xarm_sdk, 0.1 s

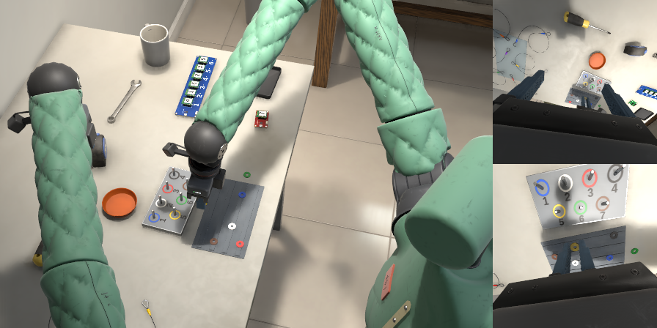R 559 -246 68, 8 -1 -100, -10 -99 0, 17. L 770 -138 295, 0 0 -100, 0 -100 0, 110. Camera 368 577 1254, 7 -62 -78, -99 -12 1
right.set_servo_cartesian([559.4, -246.0, 68.0, -179.9, -4.7, -6.0])
right.set_gripper_position(129)
left.set_servo_cartesian([770.5, -138.0, 294.8, -179.9, 0.0, 0.0])
left.set_gripper_position(850)

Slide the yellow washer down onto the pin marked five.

right.set_servo_cartesian([609.3, -237.5, 68.1, -180.1, -1.0, -6.0])
right.set_gripper_position(69)
left.set_servo_cartesian([773.1, -138.5, 292.4, -179.9, 0.0, 0.0])
